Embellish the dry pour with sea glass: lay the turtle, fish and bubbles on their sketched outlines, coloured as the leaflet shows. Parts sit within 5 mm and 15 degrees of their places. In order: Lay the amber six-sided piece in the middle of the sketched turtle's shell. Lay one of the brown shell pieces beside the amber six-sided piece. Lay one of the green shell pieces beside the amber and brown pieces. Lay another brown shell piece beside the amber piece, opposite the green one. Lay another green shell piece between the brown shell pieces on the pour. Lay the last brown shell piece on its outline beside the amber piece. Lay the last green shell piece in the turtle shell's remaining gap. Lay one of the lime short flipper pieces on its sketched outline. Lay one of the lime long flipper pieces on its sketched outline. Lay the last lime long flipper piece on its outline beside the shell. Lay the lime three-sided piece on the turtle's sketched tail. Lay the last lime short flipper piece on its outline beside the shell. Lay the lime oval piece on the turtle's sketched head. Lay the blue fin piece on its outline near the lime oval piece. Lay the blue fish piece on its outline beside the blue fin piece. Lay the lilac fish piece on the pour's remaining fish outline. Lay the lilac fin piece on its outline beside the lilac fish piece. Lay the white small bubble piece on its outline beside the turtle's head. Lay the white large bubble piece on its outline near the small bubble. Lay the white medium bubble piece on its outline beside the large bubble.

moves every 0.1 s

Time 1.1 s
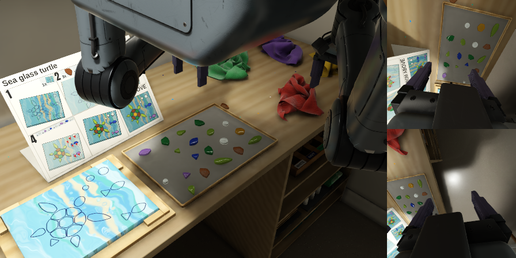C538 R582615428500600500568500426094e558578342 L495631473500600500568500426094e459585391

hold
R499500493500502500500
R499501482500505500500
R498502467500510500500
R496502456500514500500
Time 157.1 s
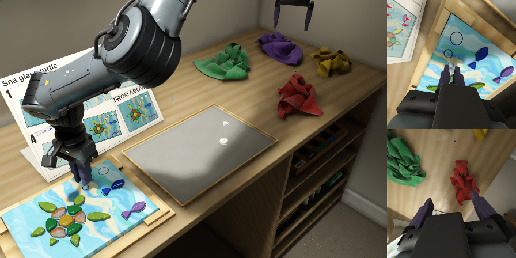C538 R581621546500600500596500471094e636561480 L428668406500600500589500454013e480559368

hold
hold
L499505500
L500511500
L501513501
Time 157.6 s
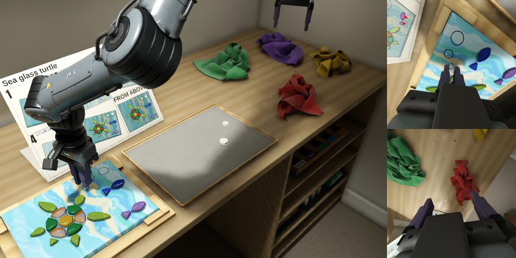C538 R581621546500600500596500471094e636561480 L428670406500600500589500454013e480560369

L500510500499500500510
L499506499499500500507
L500502500500500500500
hold
L500500500
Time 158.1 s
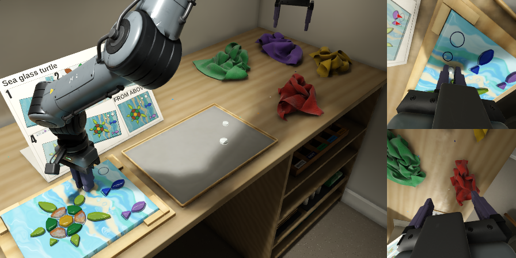C538 R581621546500600500596500471094e636561481 L428673406500600500589500454016e480562371

hold
hold
hold
L500494500
L503487501
L513483507500496500500
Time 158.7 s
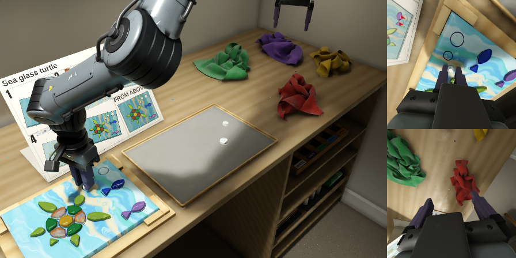C538 R581621546500600500596500471094e636561480 L428670406500600500589500454020e480561369

L525483514500493500519e517500488
L536490519500492500500
L541496522500491500500
L543499524500491499500
L542500524500492499500
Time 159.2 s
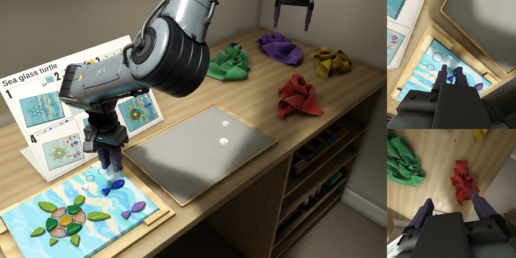C538 R581621546500600500596500471094e636561481 L447665417500600500595500469030e492562365

L542500523500492500500
L543500523500491500500
L543501523500491500500
L543501524501492500500
L543500524501492500500
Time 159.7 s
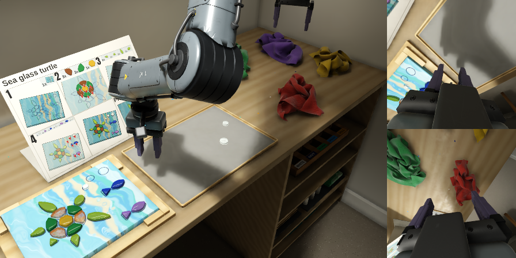C538 R581621546500600500596500471094e636561481 L468665429500600500599500483039e505567366

L542500523500492500500
L542500523500491500500
L543500524500491500500
L543501523500492500500
L542501523500492500500
